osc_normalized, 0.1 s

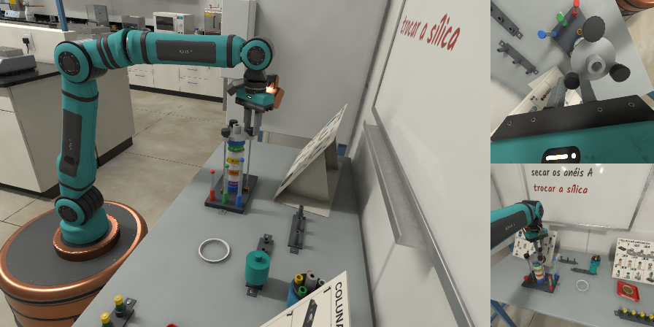R 747 -3 247, 0 0 -100, -85 53 0, 26. Camera 855 -831 588, -12 87 -49, 98 18 7

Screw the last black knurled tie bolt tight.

[0.000, -0.003, -0.001, -0.001, 0.000, -0.315, 0.67]
